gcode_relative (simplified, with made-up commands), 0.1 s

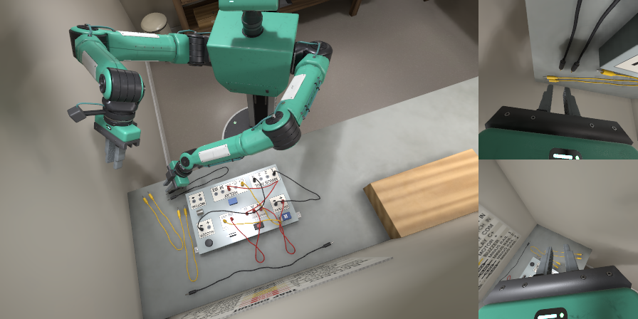R 674 -254 478, 65 -27 -71, -39 -92 0, 22. L 630 -278 72, 46 -60 -65, 80 60 1, 22. Base. Camera 828 176 1033, -36 -17 -92, -21 97 -10

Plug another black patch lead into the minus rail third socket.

T2 G91 G1 X0.1 Y0.5 Z-5.6 A-0.2 B0.0 C0.0 S22.1
